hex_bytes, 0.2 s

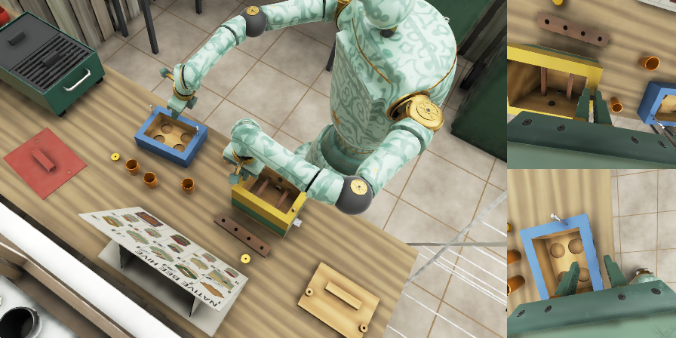R -184 1075 782, -23 97 11, 43 0 90, 46. L 37 1003 508, 0 100 1, -84 0 54, 8. Base. Camera 1175, 6 88 47, 100 -7 0

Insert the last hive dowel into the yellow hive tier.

8008008008008008009607FE804851800800800FFF800800800
